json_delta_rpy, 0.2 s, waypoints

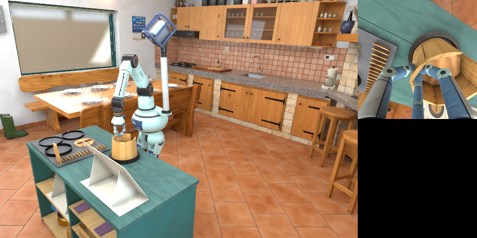R 423 223 153, 2 -4 -100, 5 100 -3, 5, tips 0 -14 147, 6 6 144, -6 6 144. Base. Camera 1349 1705 897, -69 -65 -34, -69 72 3

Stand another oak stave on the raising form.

{"arm": {"position": {"x": 0.0, "y": 0.0, "z": -8.0}, "rotation": {"roll": 0.0, "pitch": -0.1, "yaw": 0.1}, "grip": 0.00, "thumb": {"thumb_x": 0.0, "thumb_y": 8.4, "thumb_z": -4.5}, "index": {"index_x": -3.9, "index_y": -5.2, "index_z": -3.1}, "middle": {"middle_x": 4.5, "middle_y": -5.6, "middle_z": -2.9}}, "base": {"forward": -0.1, "left": 0.1, "turn_left": 0.0}}
